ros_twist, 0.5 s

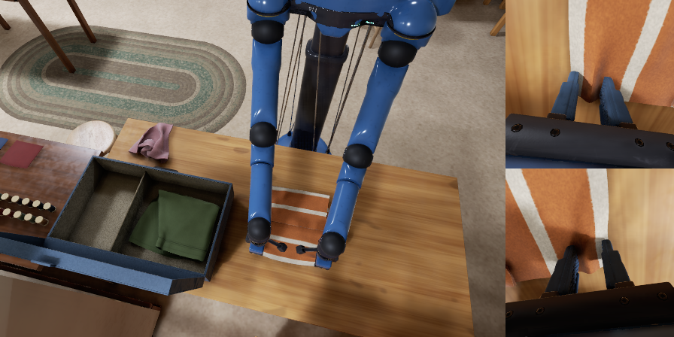R 692 -86 16, 1 0 -100, 100 2 1, 32. L 680 145 16, 0 0 -100, -100 -2 0, 30. Base. Camera 973 -17 1170, -46 -14 -88, -26 97 -1

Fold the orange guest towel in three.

right_twist: {linear: {x: -0.014, y: 0.001, z: -0.002}, angular: {x: 0.00, y: 0.00, z: 0.00}}
right_gripper: {position: 0.012}
left_twist: {linear: {x: -0.013, y: 0.000, z: -0.002}, angular: {x: -0.01, y: 0.00, z: 0.00}}
left_gripper: {position: 0.013}
cmd_vel: {linear: {x: 0.000, y: 0.000}, angular: {z: 0.000}}
